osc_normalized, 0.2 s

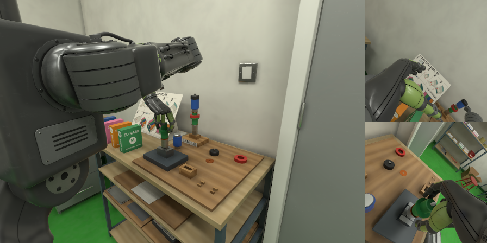R 464 -77 966, 1 0 -100, -25 -97 0, 57, tips 15 11 124, 24 82 125, 6 83 125, -10 40 64, -21 39 59. L 429 300 1219, 53 -81 -25, -84 -54 -3, 96, tips 15 12 123, 21 -106 124, 4 -106 125, -13 -107 122, -28 -104 102. Base. Camera -175 -440 1213, 88 38 -29, 39 -92 -1

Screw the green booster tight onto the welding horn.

[0.003, 0.003, 0.004, 0.003, 0.005, 0.663, -0.18, 0.000, 0.000, 0.000, 0.000, 0.000, 0.000, 0.000, 0.000, 0.000, 0.000, 0.000, 0.000, 0.000, 0.000, 0.000, -0.002, 0.001, 0.001, 0.000, 0.000, 0.000, -1.00, 0.000, 0.000, 0.000, 0.000, 0.000, 0.000, 0.000, 0.000, 0.000, 0.000, 0.000, 0.000, 0.000, 0.000, 0.000, 0.000, 0.000, 0.000]
